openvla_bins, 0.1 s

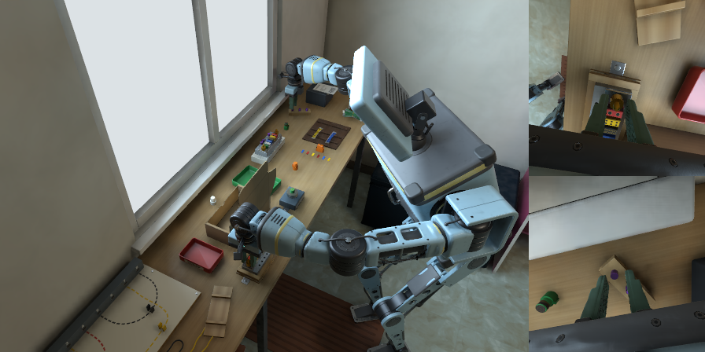R 144 -356 2049, 0 74 67, 48 -59 65, 25. L -51 277 1336, 2 74 67, -88 -31 37, 25. Base. Camera 1941, -1 -74 -67

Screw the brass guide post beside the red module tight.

128 128 128 128 128 128 59 128 128 129 128 127 128 58 128 128 128
